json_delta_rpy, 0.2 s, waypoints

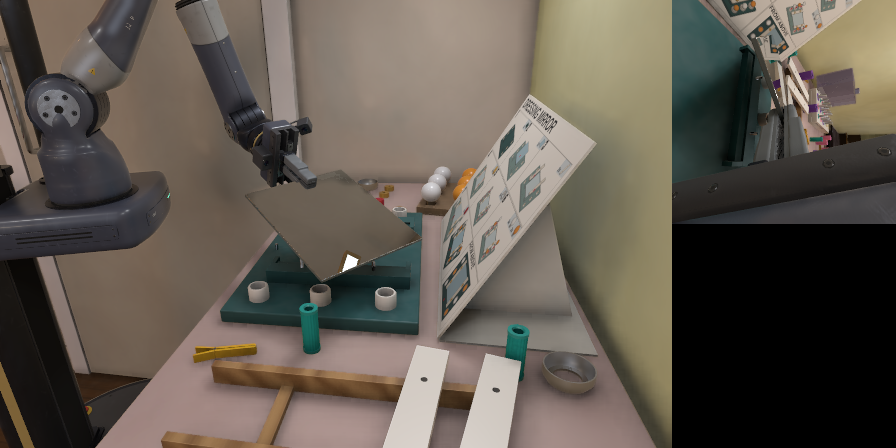R 471 -152 157, 47 -81 -34, 17 -29 94, 4. Base. Camera 437 -893 375, 10 92 -37, 99 -12 -5

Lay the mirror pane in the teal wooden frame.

{"arm": {"position": {"x": -0.6, "y": -1.0, "z": 1.4}, "rotation": {"roll": -0.8, "pitch": -0.3, "yaw": 0.0}, "grip": 0.00}, "base": {"forward": -16.1, "left": -48.8, "turn_left": 6.8}}
